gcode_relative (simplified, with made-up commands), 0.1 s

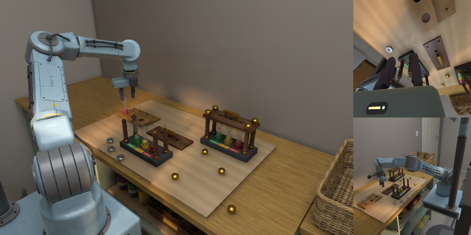R 536 330 185, 2 8 -100, 94 -35 -1, 37. Base. Camera -135 -514 614, 67 59 -45, 65 -76 -1

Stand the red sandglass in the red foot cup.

G91 G1 X11.7 Y19.3 Z-3.6 A0.6 B-0.3 C-0.1 S36.9
